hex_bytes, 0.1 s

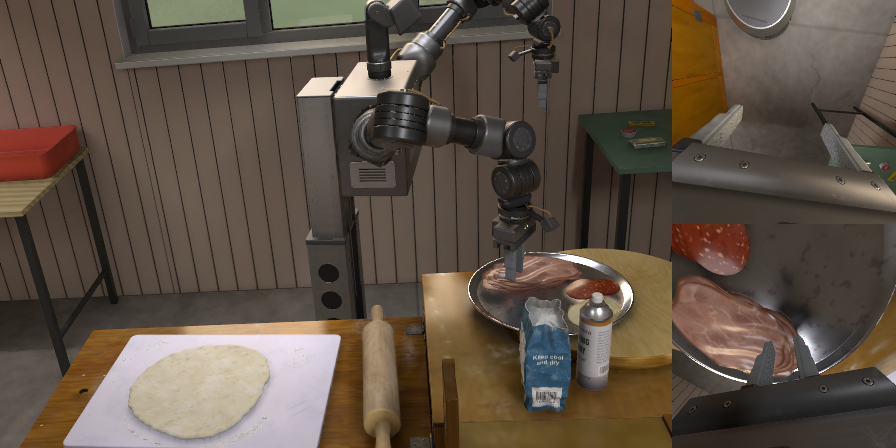R 306 800 1391, 0 100 0, -59 0 -81, 27. L 550 670 2164, 0 100 0, 20 0 98, 110. Base. Camera 978, -4 43 90, 100 9 0

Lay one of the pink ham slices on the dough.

7FF7FC8028007FE80EC11800800800800800800000800800800
